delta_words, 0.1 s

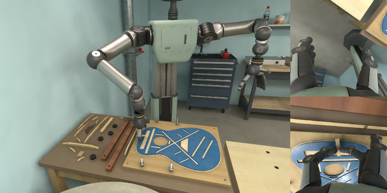R -46 630 839, 0 99 12, 7 -12 99, 4, tips 0 -12 129, 23 86 142, 0 9 131, -23 86 142. L 644 394 982, 1 100 1, -98 1 -17, 126, tips 0 76 145, 23 -74 147, 0 -74 147, -23 -74 147. Base. Camera 670, -1 41 91, 100 3 0

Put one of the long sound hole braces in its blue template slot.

R right 32 near 38 cw 4 close 4t500503498i500500500m500495498r500500500 L right 0 tipaway 0 B500500500
